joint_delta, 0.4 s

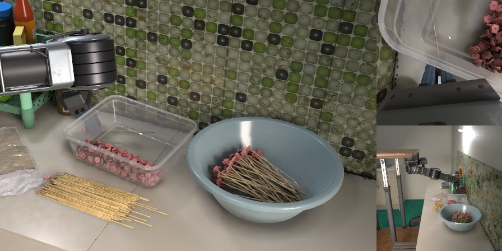R joints 54 92 -112 105 -114 80 123, 846 -147 18, 16 -35 -92, -92 -40 0, 13. Torso joints 241. Camera -210 -782 794, 80 28 -53, 36 -93 5

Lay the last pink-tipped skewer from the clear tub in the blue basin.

R513501499466503481458500
